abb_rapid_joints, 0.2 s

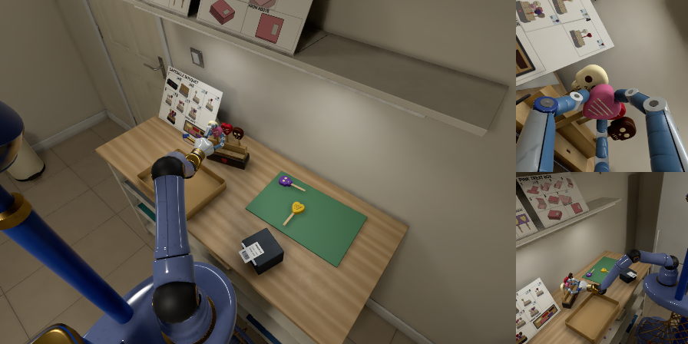R joints -52 62 -2 80 38 -58 39, 638 508 187, 94 35 1, 30 -82 50, 44, tips 0 -30 146, 25 15 146, -27 15 146. Torso joints 588. Base. Camera 12 -321 1026, 50 46 -74, 67 -74 -1
MoveAbsJ [-52.0,61.5,-1.7,80.2,37.5,-57.6,39.4], vmax, fine, tool0;
g_MoveTo 44.1;
Set_thumb [0.0,-29.6,146.4];
Set_index [25.5,14.5,146.4];
Set_middle [-27.2,15.4,146.2];
Set_torso [588.5];
Set_base [0.0,0.0,0.0];

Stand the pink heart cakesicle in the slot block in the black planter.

MoveAbsJ [-52.0,62.2,-1.9,80.2,36.7,-57.9,39.9], vmax, fine, tool0;
g_MoveTo 29.4;
Set_thumb [0.0,-18.9,142.6];
Set_index [11.1,6.0,140.8];
Set_middle [-13.2,7.0,140.5];
Set_base [0.0,-0.1,0.0];
